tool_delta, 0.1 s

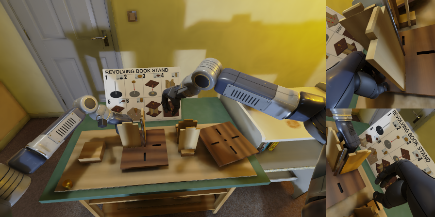R 30 387 443, -3 100 1, -64 -3 77, 15, tips 14 32 124, 24 62 125, 6 62 126, -10 40 66, -22 39 60. L -166 539 439, 9 98 -15, -84 0 -54, 2, tips 15 -34 124, 16 -59 125, 6 -44 74, -10 -40 66, -21 -39 60. Base. Camera 605, 0 64 76, 100 0 0

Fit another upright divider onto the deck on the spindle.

R487486502501499518499t500500500i500500500m500500500r500500499l500500500 L500501505500500500501t500500500i500500500m500500501r500500501l499501500 B500500500
